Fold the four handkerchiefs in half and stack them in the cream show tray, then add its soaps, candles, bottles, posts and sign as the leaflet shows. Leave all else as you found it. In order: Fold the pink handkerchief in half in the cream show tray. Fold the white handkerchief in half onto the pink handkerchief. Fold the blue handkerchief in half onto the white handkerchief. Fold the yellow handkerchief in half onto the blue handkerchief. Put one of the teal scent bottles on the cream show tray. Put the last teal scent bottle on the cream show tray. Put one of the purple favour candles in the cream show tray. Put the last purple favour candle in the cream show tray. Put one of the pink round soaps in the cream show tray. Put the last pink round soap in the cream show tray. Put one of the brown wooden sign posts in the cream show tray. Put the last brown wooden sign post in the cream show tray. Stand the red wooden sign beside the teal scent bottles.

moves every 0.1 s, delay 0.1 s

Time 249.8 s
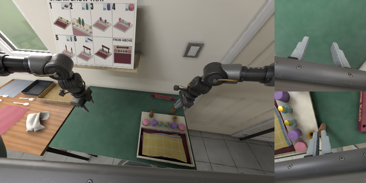C549 R564638335476597504515500599007e630545304 L423630331500600500515500599055e371538310 E503549

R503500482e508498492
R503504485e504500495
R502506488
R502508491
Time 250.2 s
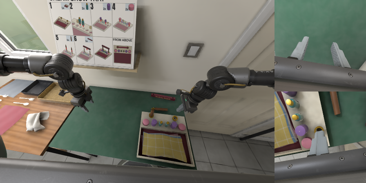C549 R566638329476597504515500599000e632544302 L423629331500600500515500599055e371538310 E503549

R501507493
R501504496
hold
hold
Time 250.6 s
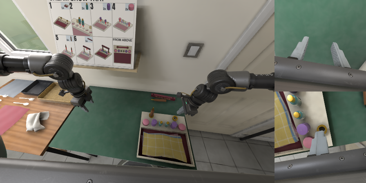C549 R566641327476597504515500599000e633546301 L423629331500600500515500599055e371538310 E503549

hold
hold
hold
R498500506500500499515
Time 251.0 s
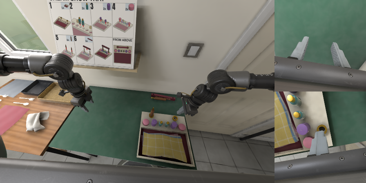C549 R566641327476597503515500599000e633546301 L423629331500600500515500599055e371538310 E503549

R496500513
R494499518500500498500
R493499520500500497500
R492499521499500497500
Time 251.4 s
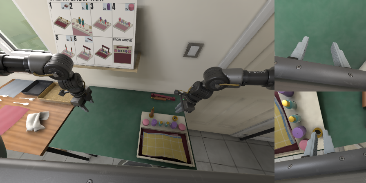C549 R564641333478597503515500599015e630546304 L423629331500600500515500599055e371538310 E503549

R491500522499500497500
R490500524500500497500
R488501525500500496500e474495519
R486501525500501496500e472495519
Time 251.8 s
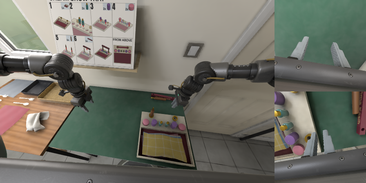C549 R559641344483599502514500599015e618545313 L423629331500600500515500599055e371538310 E503549

R484502526500501496500e470498519
R482504526500500497500e467502519
R481505526500500497500
R481505526500500496500
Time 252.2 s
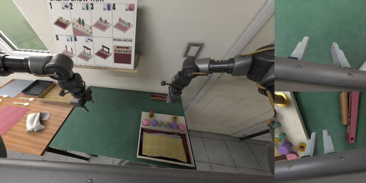C549 R552643355488599502515500599015e604545321 L423630331500600500515500599055e371538310 E503549

R480506525500500496500
R480508524500500497500
R481508523500500497500
R483508521500500497500
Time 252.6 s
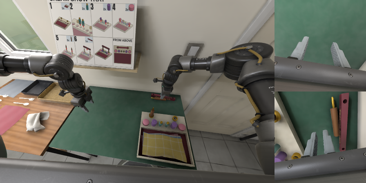C549 R545645364492600501515500599015e593547326 L423630331500600500515500599055e371538310 E503549

R484509519500500496500
R486511517500500497500
R487512515500500498500
R489515513500500498500
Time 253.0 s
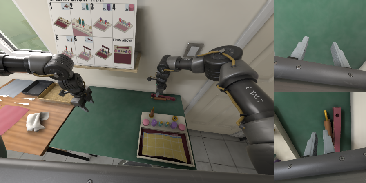C549 R538650372497600500515501599015e577551330 L423630331500600500515500599055e371538310 E503549

R490516511
R492517509501500499500
R494514508501500499500
R496508504500500499500
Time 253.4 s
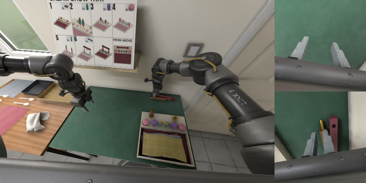C549 R534657376499600500515500599015e567558331 L423630331500600500515500599055e371538310 E503549

hold
hold
hold
hold
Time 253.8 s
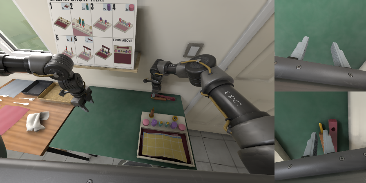C549 R533658377500600500515500599015e563560331 L423630331500600500515500599055e371538310 E503549

R500500500
R500502500
R500505500
R500507501
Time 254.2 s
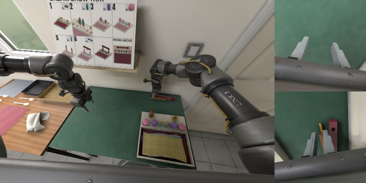C549 R533659377500600500515500599015e563561331 L423630331500600500515500599055e371538310 E503549

R500509501
R500512501
R500513501
R500513500
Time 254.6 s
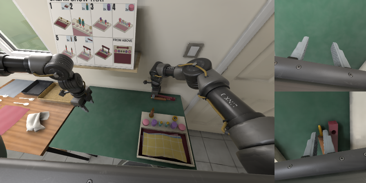C549 R533664378500600500515500599015e561565330 L423630331500600500515500599055e371538310 E503549

R500512500
R500511500
R501509500
R500506500
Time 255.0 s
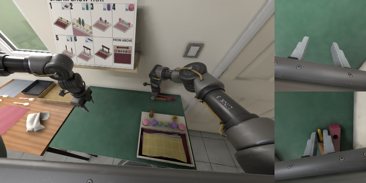C549 R533668378500600500515500599015e560568330 L423630331500600500515500599055e371538310 E503549

hold
hold
hold
R500500500500500500496
hold
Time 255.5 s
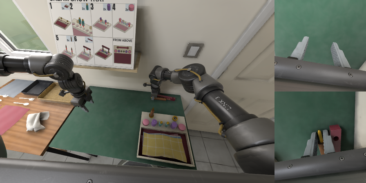C549 R533669378500600500515500599015e559569330 L423630331500600500515500599055e371538310 E503549

R500500500500500500496
R500500500500500500497
hold
R500500499500500500497
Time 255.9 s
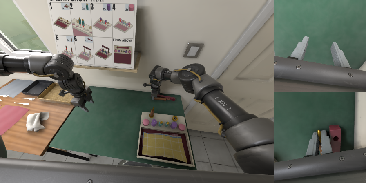C549 R533669378500600500515500599008e559569330 L423630331500600500515500599055e371538310 E503549

hold
hold
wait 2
R500500498
R500500496
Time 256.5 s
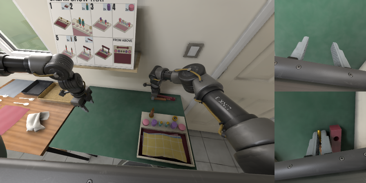C549 R533669378500600500515500599007e560569330 L423630331500600500515500599055e371538310 E503549

R499500493
R499500491
R499500489
R499500488
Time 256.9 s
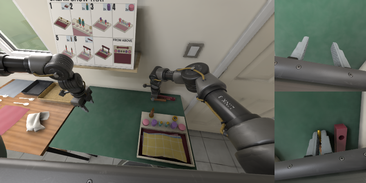C549 R533669374500600500515500599007e563568330 L423630331500600500515500599055e371538310 E503549

R499500489
R499499490
R498499492
R499500495
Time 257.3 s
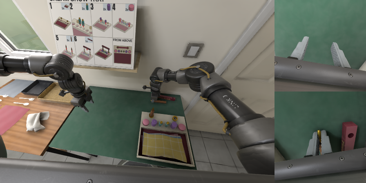C549 R532669370500600500515500599007e566567330 L423630331500600500515500599055e371538310 E503549

R500500498
hold
hold
R500500500500500500530
hold
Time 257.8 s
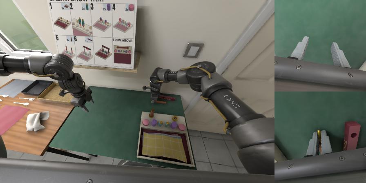C549 R532669369500600500515500599007e567567330 L423630331500600500515500599055e371538310 E503549

hold
hold
hold
hold
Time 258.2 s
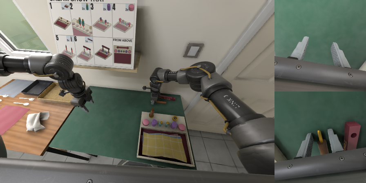C549 R532669369500600500515500599037e567567330 L423630331500600500515500599055e371538310 E503549

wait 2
R504498499500500499500
R508497498500500497500
R512496498500500496500
R513496498500500495500
R515498497499500495500
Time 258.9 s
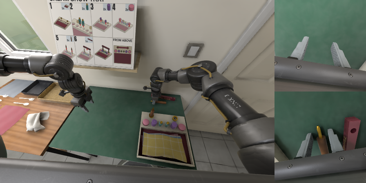C549 R536668369504600500515499599037e568565330 L423630331500600500515500599055e371538310 E503549

R516500497499499495500
R516501497499500495500
R515502497499500495500
R513503498499500496500
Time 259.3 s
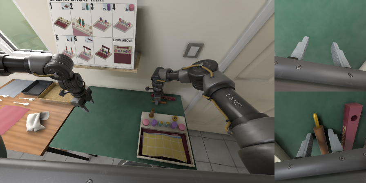C549 R542668367512599499515500599037e568565330 L423630331500600500515500599055e371538310 E503549

R509503499500500497500
R505501499
hold
hold
